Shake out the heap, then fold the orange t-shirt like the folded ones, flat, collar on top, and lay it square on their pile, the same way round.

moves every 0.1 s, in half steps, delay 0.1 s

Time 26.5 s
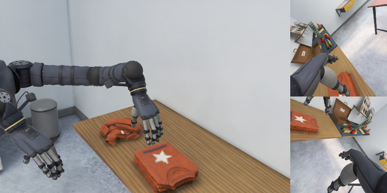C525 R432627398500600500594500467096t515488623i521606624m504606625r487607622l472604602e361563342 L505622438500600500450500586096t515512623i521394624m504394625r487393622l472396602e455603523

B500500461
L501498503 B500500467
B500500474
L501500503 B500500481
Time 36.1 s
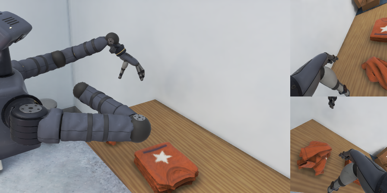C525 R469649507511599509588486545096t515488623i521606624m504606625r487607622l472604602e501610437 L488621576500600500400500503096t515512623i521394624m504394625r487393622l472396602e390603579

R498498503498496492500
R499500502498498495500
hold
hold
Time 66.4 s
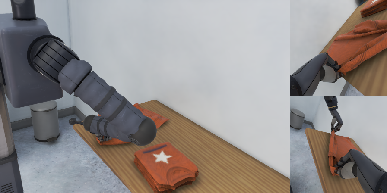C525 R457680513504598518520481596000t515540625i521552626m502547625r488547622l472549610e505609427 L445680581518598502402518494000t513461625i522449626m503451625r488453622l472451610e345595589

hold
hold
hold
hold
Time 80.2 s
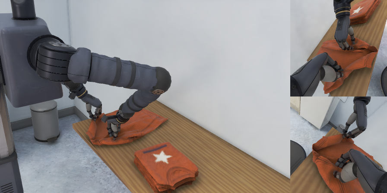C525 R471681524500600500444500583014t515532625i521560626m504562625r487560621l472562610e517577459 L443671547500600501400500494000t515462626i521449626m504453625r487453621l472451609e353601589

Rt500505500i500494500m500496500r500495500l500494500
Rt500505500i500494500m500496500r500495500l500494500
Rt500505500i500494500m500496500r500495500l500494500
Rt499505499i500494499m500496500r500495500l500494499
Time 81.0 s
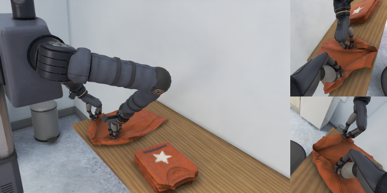C525 R471681524500600500444500583000t514540625i521550625m504552625r487548622l472549609e517577459 L443671547500600501400500494000t515462626i521449626m504453625r487453621l472451609e353601589

Rt501507499m500495500
Rt502509497i499496499m500498499
Rt503523491i498487495m501494497
R499490497500504500500t505534484i497480491m501491495 L500498500500498500500
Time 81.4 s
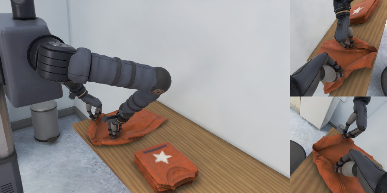C525 R471681524500600500444500583000t514544625i521550626m504549625r487547622l472549609e517577459 L443671547500600501400500494000t515462626i521449626m504453625r487453621l472451609e353601589

R501478494500508500500t506535483i497479490m501490495 L499496502
R503468490502512501500t506534483 L499494502498496499500
R504462489502516501500 L499492502500496500500
R504466484500520500500 L499490502500496500500
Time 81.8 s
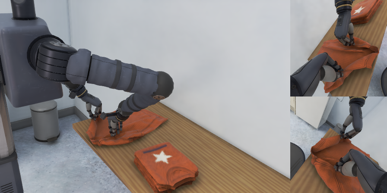C525 R471675522500600500451500587000t514547624i522549625m505550626r487547622l472549609e519579448 L442670548500600500400500492000t515462626i521449626m504453625r487453621l472451609e352600589

R507470483500522500500 L498488503500496500500
R508474482500524500500 L498490503500494500500
R509474480500524500500t501499500i499499499m499500499r500502500e500514447 L498490503
R509476475500526500500t501497500i499501500r500503500l500504500e497512448 L499490502500496500500
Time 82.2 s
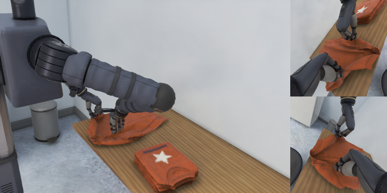C525 R473669518500600500467500594000t514546624i522550626m505550626r487548622l472549609e519584435 L442667548500600500401500488000t515462626i521449626m504453625r487453621l472451609e352600589

R512478475500526500500t501497500 L500488504500496500500
R513480473500526500500t502511495i498493497m500497498 L501488503500494500500
R512482470500526500500t502514495i499492497 L500488504
R514486467500526500500t502510497i499494498 L498488503500496500500
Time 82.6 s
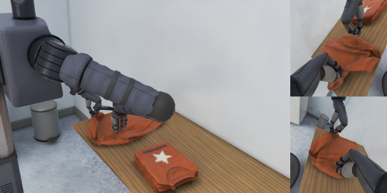C525 R476665512500600500486500599000t514545624i521551626m504550625r487550622l472553609e518586424 L442665549500600500401500485000t515462626i521449626m504453625r487453621l472451609e351599589

R514488467500524500500t501502499i500498499m499500500 L500488504500496500500
R512492470500520500500t501500499i500498499 L499490502500496500500
R510496478500514500500 L499492502
R506498490500508500500t501502499 L499496502500498500500
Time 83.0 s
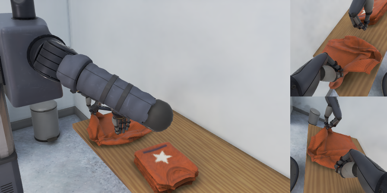C525 R478663506500600501502499600000t514543624i522552626m503551625r487550622l472553609e516587415 L442663550500600500402500482000t515462626i521449626m504453625r487453621l472451609e351598589

Rt501503499
Rm501499500
hold
hold
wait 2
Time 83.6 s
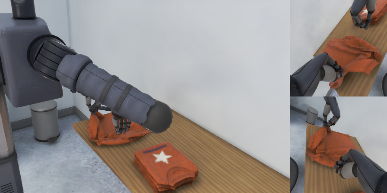C525 R479663506500600500503499600000t514543624i522552626m504550625r487550622l472553609e515588414 L442663550500600500402500482000t515462626i521449626m504453625r487453621l472451609e351598589

R495502509500492500500t501500499i500501500m500501500r500503500l500502501
R489506519500484500500t500491500i501509501m499510501r500511501l499509501
R487510527500478500500t500480501i502518501m500515501r500516501l500517501
R484512532500472500500t500478501i500517501m500516500r500519500
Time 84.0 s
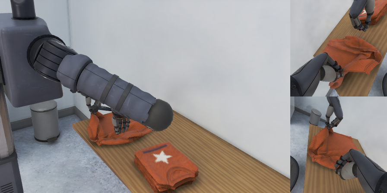C525 R477664509500600500493500600008t514536624i523559626m504558626r487560622l471562610e517587419 L442663550500600500402500482000t515462626i521449626m504453625r487453621l472451609e351598589

R484516532500470500500i499514499m500511499r501512499
R485518531500470500500m500509499r500507499l501507499
R486520529500472500500t501498500i499503499r500503500
R487522527500472500500e509476567
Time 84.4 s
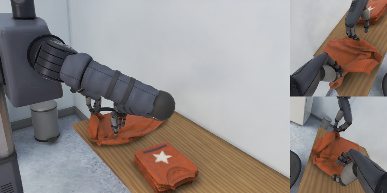C525 R474668516500600500471500596037t514520624i522573625m504572625r487572622l472573609e519585431 L442663550500600500402500482000t515462626i521449626m504453625r487453621l472451609e351598589

R490524526500470500500t501501500i499499500e508468573 Le506496506
R493524526500470500500
R493528526500474500500
R494532524500478500500
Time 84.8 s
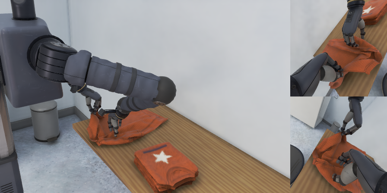C525 R472674522500600500451500587036t515521624i521572625m504573625r487573622l473575609e520578448 L442663550500600500402500482000t515462626i521449626m504453625r487453621l472451609e352598590

R496536516500484500500
R500536509500490500500
R499532502
R500524500500498500500
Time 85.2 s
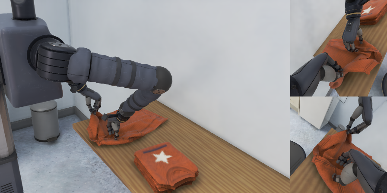C525 R471681524500600500444500583036t515521624i521572625m504573625r487573622l472575609e517577458 L442663550500600500402500482000t515462626i521449626m504453625r487453621l472451609e352598590

hold
R498504499
L500500500
hold
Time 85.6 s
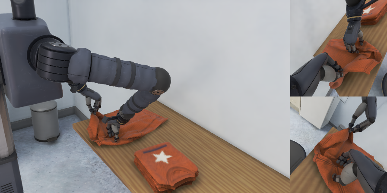C525 R471683524500600500443500582036t515521624i521572625m504573625r487573622l472575609e517578459 L442663550500600500402500482000t515462626i521449626m504453625r487453621l472451609e352598590

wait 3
Rt500502500i500497500m500498500r500497500l500497500
Rt500505500i500495500m500495500r500494500l500495500
Ri500495500l500495500
Rt500504500i500495500m500495500r500494500l500495500
Rt500504500i500495500m500495500r500494500l500495500
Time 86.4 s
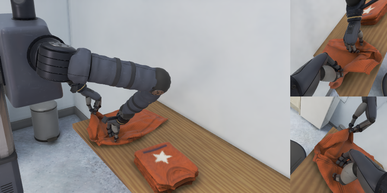C525 R471683524500600500443500582028t515525624i521567625m504568625r487567622l472570609e517578459 L442663550500600500402500482000t515462626i521449626m504453625r487453621l472451609e352598590

Rt500504500i500495500m500495500r500494500l500495500
Rt500504500i500495500m500495500r500494500l500495500
Rt500505500i500495500m500495500r500494500l500495500
Rt500505500i500494500m500495500r500494500l500495500
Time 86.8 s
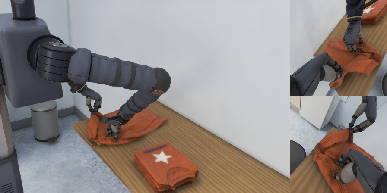C525 R471683524500600500443500582019t515528624i521561626m504562625r487560622l472564609e517578459 L442663550500600500402500482000t515462626i521449626m504453625r487453621l472451609e352598590

Rt500505500i500494500m500495500r500494500l500495500
Rt500505500i500494500m500495500r500494500l500495500
Rt500506500i500494500m500495500r500494500l500495500
Rt500506500i500494500m500495500r500494499l500495500
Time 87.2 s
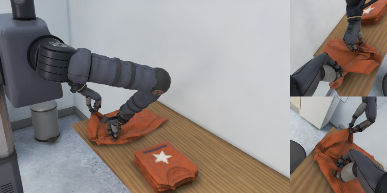C525 R471683524500600500443500582008t515533625i521555626m504556625r487553622l472558609e517578459 L442663550500600500402500482000t515462626i521449626m504453625r487453621l472451609e352598590

Rt500507500i500493499m500495500r500495499l501495500
Rt500507499i500494498m500494499l501495500
Rm500494499l500495500
Rt501509497i500495498m500498499
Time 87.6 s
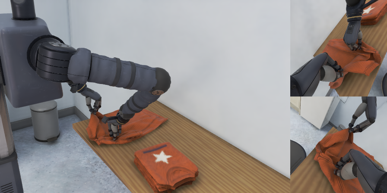C525 R471683524500600500443500582000t514535626i521551626m504551626r487548621l473551609e517578459 L442663550500600500402500482000t515462626i521449626m504453625r487453621l472451609e352598590

Rt502521493i499489496m501496498l500498500
Rt504532486i498483493m501493496
Rt505536483i497480491m501491495
hold
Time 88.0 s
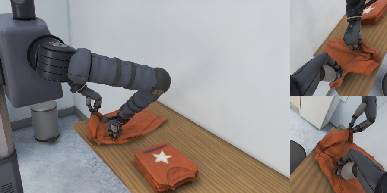C525 R471683524500600500443500582000t515537625i521550626m504550626r487547621l472549609e517578459 L442663550500600500402500482000t515462626i521449626m504453625r487453621l472451609e352598590

hold
hold
Rt505536482i497480490m501491495
hold
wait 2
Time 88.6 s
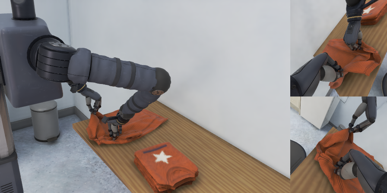C525 R471683524500600500443500582000t515538625i522551626m504550625r487547621l472549609e517578459 L442663550500600500402500482000t515462626i521449626m504453625r487453621l472451609e352598590

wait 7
R501486498500506500500 L500498500
R501470494500512500500
R503458490500516500500 L502494501
R505454487502518501500 L503492499
